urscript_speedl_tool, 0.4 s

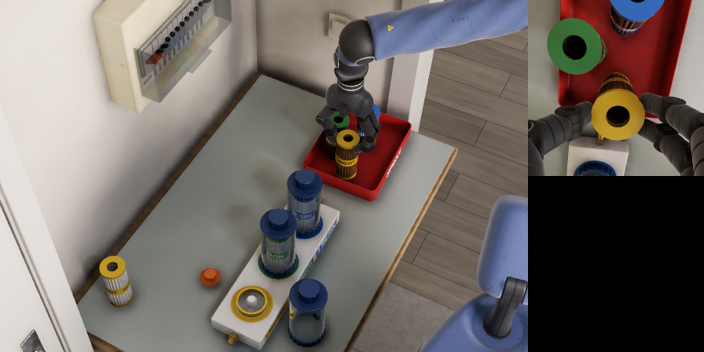R 180 1463 1314, 3 100 0, 92 -2 -40, 45, tips 0 -34 176, 15 34 178, -15 33 177. Camera 2472, -1 77 63, 100 1 0

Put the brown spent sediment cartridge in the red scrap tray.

speedl(in_tool([-0.001, 0.001, 0.043, 0.00, 0.00, 0.00]), a=5)
rq_move(205)
set_thumb([0.000, 0.000, 0.000])
set_index([0.000, 0.000, 0.000])
set_middle([0.000, 0.000, 0.000])
